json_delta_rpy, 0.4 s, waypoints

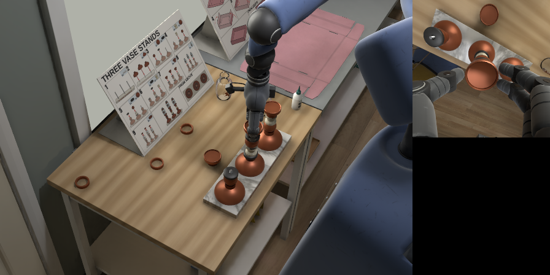R 570 -192 206, -1 -1 -100, 66 -75 0, 57, tips 0 -40 176, 15 39 178, -15 39 178. Base. Camera -178 660 1399, 50 -45 -74, -66 -75 1

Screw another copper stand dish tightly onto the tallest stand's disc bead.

{"arm": {"position": {"x": -0.4, "y": -0.1, "z": 0.7}, "rotation": {"roll": 0.1, "pitch": -0.1, "yaw": 32.7}, "thumb": {"thumb_x": 0.0, "thumb_y": -0.1, "thumb_z": 0.0}, "index": {"index_x": 0.0, "index_y": -0.5, "index_z": 0.0}, "middle": {"middle_x": 0.0, "middle_y": 0.3, "middle_z": 0.0}}}
